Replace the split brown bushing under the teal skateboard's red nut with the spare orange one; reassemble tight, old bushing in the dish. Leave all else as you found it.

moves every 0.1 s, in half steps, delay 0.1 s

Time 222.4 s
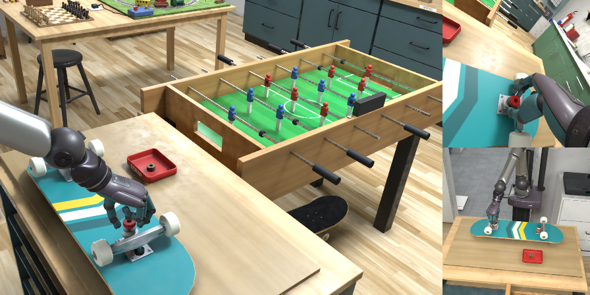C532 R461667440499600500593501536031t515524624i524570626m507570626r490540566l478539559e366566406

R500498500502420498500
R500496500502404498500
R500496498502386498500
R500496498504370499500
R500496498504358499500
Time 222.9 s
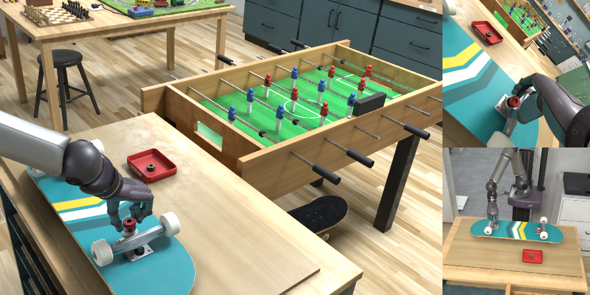C532 R461667440499600499557501582031t515524624i524570626m507570626r490540566l478539559e375569395

R500498498504352501500
R501498496502350500500
R499500496500350500500
R499502496500350500500
R499502496500350500500
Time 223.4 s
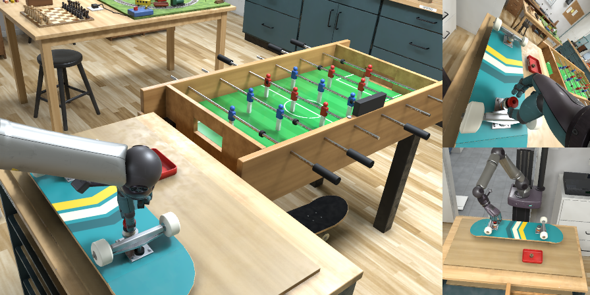C532 R461666440500600501454499589031t515524624i524570626m507570626r490540566l478539559e402584382

R499502496498350500500
R498502498498350500500
R498502498496366499500
R500500500496408501500
R500500500496450501500
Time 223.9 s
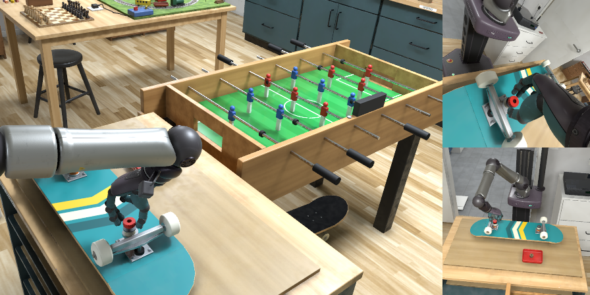C532 R461667440500600501401500517031t515524624i524570626m507570626r490540566l478539559e417596391

hold
hold
hold
hold
Rt500505500i500494500m500494500
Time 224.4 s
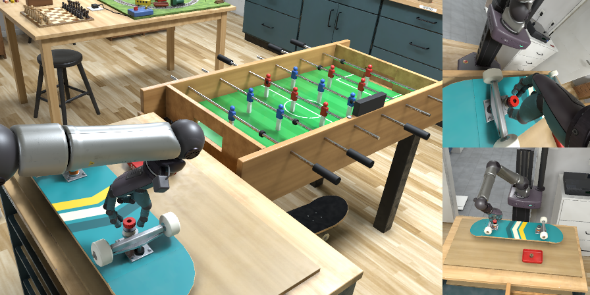C532 R461667440500600500400500508031t515524624i524570626m507570626r490540566l478539559e419597393

hold
Rt500505500i500494500m500494500
R496498499500502500500t500504500i500494500m500494500
R498498500500508500500t499500500i500498500m500498500
R498498500500516500500t500504499i499497499m499497499
